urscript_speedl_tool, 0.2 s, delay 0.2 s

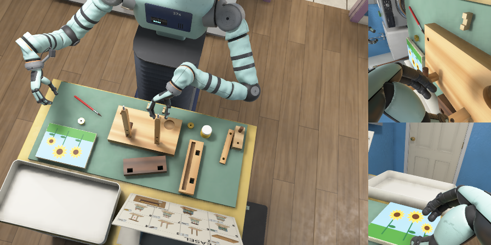R -400 1131 582, 53 79 -31, -35 -13 -93, 33, tips 13 16 104, 20 62 105, 6 62 105. L 10 1192 550, 2 65 -76, 99 -12 -8, 34, tips 12 -16 104, 20 -63 105, 6 -62 105. Base. Camera 1312, 8 91 40, 100 -9 0

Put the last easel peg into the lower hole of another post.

speedl(in_tool([0.002, -0.001, 0.000, 0.00, 0.00, 0.00]), a=5) # right
rq_move(148) # right
set_thumb([0.000, 0.000, 0.000]) # right
set_index([0.000, 0.000, 0.000]) # right
set_middle([0.000, 0.000, 0.000]) # right
speedl(in_tool([0.003, 0.233, 0.011, -0.05, 0.58, -0.25]), a=5) # left
rq_move(147) # left
set_thumb([0.000, 0.000, 0.000]) # left
set_index([0.000, 0.000, 0.000]) # left
set_middle([0.000, 0.000, 0.000]) # left
set_base([0.000, 0.000, 0.00])
